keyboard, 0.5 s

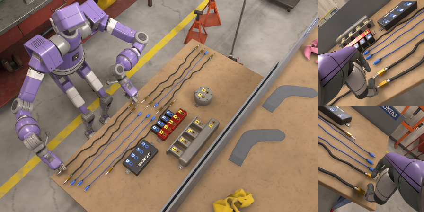R -580 1573 639, 0 100 0, 77 0 -64, 8, tips 18 30 106, 18 64 107, 6 43 74, -10 40 66. L -213 1574 1072, 0 100 0, -76 0 65, 10, tips 17 -29 106, 18 -65 108, 6 -43 74, -10 -40 66. Base. Camera 1639, -2 84 55, 100 3 0

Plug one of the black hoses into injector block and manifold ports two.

R> d4 f49 w14 thumb 0 -2 1 index 0 1 1 middle 1 0 0 ring 0 0 1 L> a2 f60 w6 thumb 0 4 2 index -1 -5 2 middle 0 0 2
